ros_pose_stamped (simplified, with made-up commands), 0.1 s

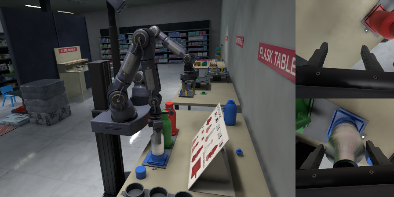R 281 -212 148, 0 -1 -100, 49 -87 1, 84. L 402 245 306, 0 0 -100, -82 -57 0, 67. Base. Camera 566 -1139 690, -31 90 -30, 95 31 -6
right_pose: {position: {x: 0.2814, y: -0.2125, z: 0.1484}, orientation: {x: 0.967, y: 0.255, z: -0.001, w: 0.004}}
right_gripper: {position: 0.0842}
left_pose: {position: {x: 0.4018, y: 0.2452, z: 0.3060}, orientation: {x: -0.886, y: 0.464, z: 0.001, w: 0.001}}
left_gripper: {position: 0.0671}
base: {forward: 0.0000, left: 0.0000, turn_left: 0.000}

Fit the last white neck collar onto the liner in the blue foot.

right_pose: {position: {x: 0.2818, y: -0.2125, z: 0.1485}, orientation: {x: 0.967, y: 0.255, z: -0.001, w: 0.004}}
left_pose: {position: {x: 0.4019, y: 0.2451, z: 0.3060}, orientation: {x: -0.886, y: 0.464, z: 0.001, w: 0.001}}
